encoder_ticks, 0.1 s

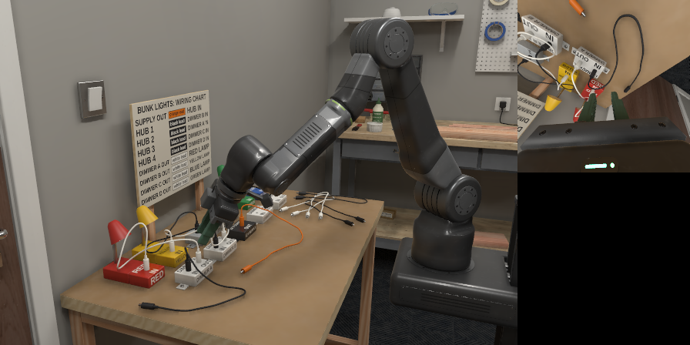R joints -46 39 88 -40 35 40, 569 343 152, 53 1 -85, -51 81 -30, 27. Torso joints 425. Base. Camera 81 1183 567, 37 -89 -27, -92 -38 -1
1519,2496,3053,1592,2450,2501,27,425,0,0,2048

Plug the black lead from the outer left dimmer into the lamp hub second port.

1510,2507,3009,1659,2500,2286,27,425,0,0,2048
